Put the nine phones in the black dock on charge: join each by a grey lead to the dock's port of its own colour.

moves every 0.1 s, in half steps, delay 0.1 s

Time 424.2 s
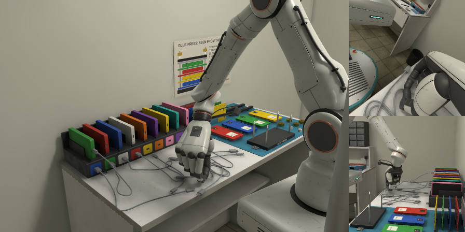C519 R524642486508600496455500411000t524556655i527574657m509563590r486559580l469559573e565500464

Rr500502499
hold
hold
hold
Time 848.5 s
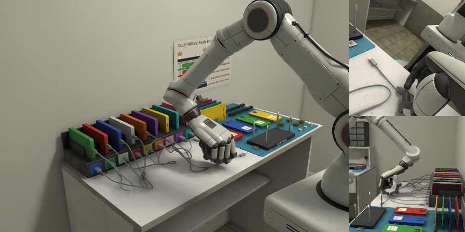C519 R540640511509599505582495443000t524549656i527574657m510564592r486560582l469559574e562513468

R480504496502470500500
R484506495500478500500
R494502498500488500500
hold
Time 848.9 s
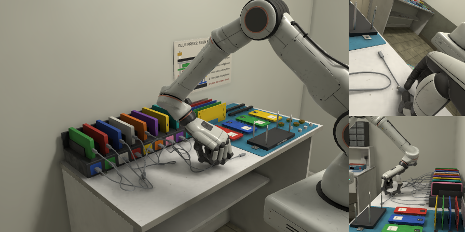C519 R536641511508599507592495462000t524549656i527574657m510564590r486561580l469560572e560513464

hold
R502500500
R500500502
R500500502
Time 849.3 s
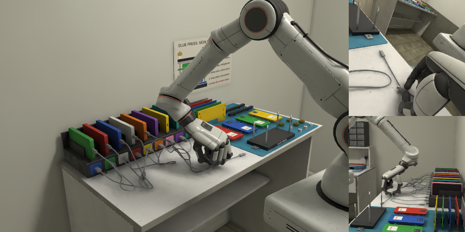C519 R536641511508599508593495464000t524549656i527574657m510564590r486561580l469560572e559512464

R502502500
hold
hold
hold
R502500500502500498500t501506497i501495497
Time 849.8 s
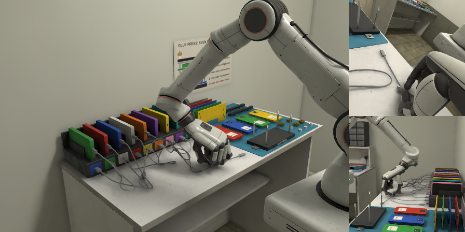C519 R536641511508599508593495464000t524549656i527574657m510564590r486561580l469560572e559513464

R502500500504500498500t500500499i500499500
R502502498506500498500t500499500i500501500
R502502498510500497500t500498500i500502500
R500502498512500495500t500498500i500503500
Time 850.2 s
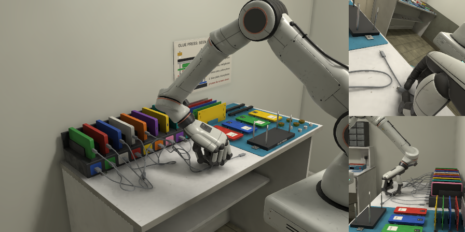C519 R536642511509599511593495463000t524548655i527575656m510564590r486561580l469560572e559513463

R500504496514500495500t500497500i499503500
R502502498514498495500t500496500i498510500m500499506r500499502l501497503
R502500498510498497500t500498500i498511500m500497507r500497509l500498504
R502500498504500498500i499506500m499499510r500499507l501497508
